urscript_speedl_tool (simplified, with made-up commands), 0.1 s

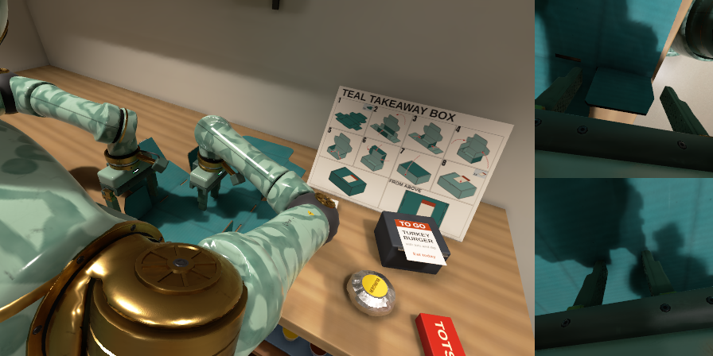R -124 507 566, -13 99 6, -41 0 -91, 45. L -285 481 509, 0 100 0, -42 -1 -91, 100. Base. Camera 523, 4 60 80, 100 -6 0

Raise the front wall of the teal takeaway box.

right: speedl(in_tool([0.000, 0.000, 0.000, 0.00, 0.00, 0.00]), a=5)
right: rq_move(150)
left: speedl(in_tool([0.000, 0.000, 0.000, 0.00, 0.00, 0.00]), a=5)
left: rq_move(24)
set_base([0.000, 0.000, 0.00])
